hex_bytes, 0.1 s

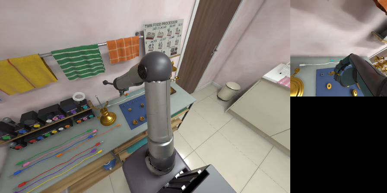R -194 581 571, -17 99 1, 8 0 100, 4, tips 15 36 124, 24 54 126, 6 55 126, -10 42 56, -22 42 51. Base. Camera 1655, 0 74 68, 100 0 0

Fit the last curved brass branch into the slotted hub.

8B271C8757EF7FE875FF9800800800800800800800800800800800800800800800800800800
